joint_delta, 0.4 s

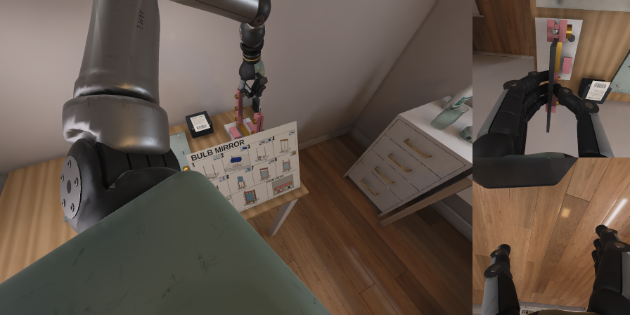R joints 10 25 -115 39 -2 -18 111, 92 -351 371, 0 -12 -99, 100 4 -1, 126, tips 0 -79 143, 23 77 145, 0 78 144, -23 78 145. L joints -42 133 20 84 -55 26 101, 583 511 1050, 13 7 -99, -94 33 -10, 0, tips 0 10 145, 23 -8 146, 0 -8 146, -23 -7 147. Torso joints 767. Base. Head 49 53. Camera 103 57 1486, 40 45 -80, 75 -66 0

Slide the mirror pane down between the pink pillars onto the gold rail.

R499499500499501501500500t500499499i500500500m500500500r500500500 L461487505508533466514500t500474485i500514493m500517492r500518491 B500500500 E500500
